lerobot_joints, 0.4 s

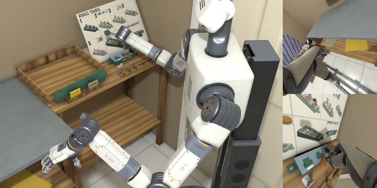R joints 4 37 33 85 -14 -95 72, 342 -733 851, -1 -14 -99, -35 -93 14, 0, tips 15 40 124, 17 51 125, 6 44 64, -10 42 56, -21 41 51. L joints 31 14 -20 103 11 -92 23, 602 167 911, 0 0 -100, -100 0 0, 96, tips 15 12 123, 21 -106 124, 4 -106 125, -13 -107 122, -28 -104 102. Torso joints 707. Camera 375 1083 1978, -5 -78 -62, -100 5 2
{"right_j1.pos": 3.9, "right_j2.pos": 37.2, "right_j3.pos": 32.5, "right_j4.pos": 85.2, "right_j5.pos": -14.0, "right_j6.pos": -94.8, "right_j7.pos": 72.0, "right_grip.pos": 0, "right_thumb_x.pos": 14.9, "right_thumb_y.pos": 40.1, "right_thumb_z.pos": 124.0, "right_index_x.pos": 16.6, "right_index_y.pos": 51.2, "right_index_z.pos": 125.5, "right_middle_x.pos": 6.4, "right_middle_y.pos": 44.2, "right_middle_z.pos": 63.7, "right_ring_x.pos": -9.6, "right_ring_y.pos": 41.8, "right_ring_z.pos": 56.5, "right_little_x.pos": -21.4, "right_little_y.pos": 40.6, "right_little_z.pos": 51.3, "left_j1.pos": 30.9, "left_j2.pos": 14.1, "left_j3.pos": -20.3, "left_j4.pos": 103.2, "left_j5.pos": 11.0, "left_j6.pos": -92.3, "left_j7.pos": 22.6, "left_grip.pos": 100, "left_thumb_x.pos": 15.0, "left_thumb_y.pos": 12.0, "left_thumb_z.pos": 123.1, "left_index_x.pos": 21.1, "left_index_y.pos": -105.6, "left_index_z.pos": 124.2, "left_middle_x.pos": 4.0, "left_middle_y.pos": -106.2, "left_middle_z.pos": 125.3, "left_ring_x.pos": -12.6, "left_ring_y.pos": -106.9, "left_ring_z.pos": 121.5, "left_little_x.pos": -28.2, "left_little_y.pos": -104.4, "left_little_z.pos": 102.2, "t1.pos": 707.1}

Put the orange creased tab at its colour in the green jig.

{"right_j1.pos": -11.9, "right_j2.pos": 41.3, "right_j3.pos": 39.2, "right_j4.pos": 88.3, "right_j5.pos": 8.6, "right_j6.pos": -65.9, "right_j7.pos": 46.8, "right_grip.pos": 0, "right_thumb_x.pos": 16.0, "right_thumb_y.pos": 48.5, "right_thumb_z.pos": 121.1, "right_index_x.pos": 17.6, "right_index_y.pos": 43.1, "right_index_z.pos": 122.5, "right_middle_x.pos": 6.4, "right_middle_y.pos": 43.8, "right_middle_z.pos": 63.9, "right_ring_x.pos": -10.6, "right_ring_y.pos": 42.3, "right_ring_z.pos": 56.2, "right_little_x.pos": -21.3, "right_little_y.pos": 41.5, "right_little_z.pos": 50.5, "left_j1.pos": 30.8, "left_j2.pos": 14.1, "left_j3.pos": -20.3, "left_j4.pos": 103.1, "left_j5.pos": 10.9, "left_j6.pos": -92.2, "left_j7.pos": 22.6, "left_grip.pos": 100, "left_thumb_x.pos": 15.0, "left_thumb_y.pos": 12.0, "left_thumb_z.pos": 123.1, "left_index_x.pos": 21.1, "left_index_y.pos": -105.6, "left_index_z.pos": 124.2, "left_middle_x.pos": 4.0, "left_middle_y.pos": -106.2, "left_middle_z.pos": 125.3, "left_ring_x.pos": -12.6, "left_ring_y.pos": -106.9, "left_ring_z.pos": 121.5, "left_little_x.pos": -28.2, "left_little_y.pos": -104.4, "left_little_z.pos": 102.2, "t1.pos": 707.6}
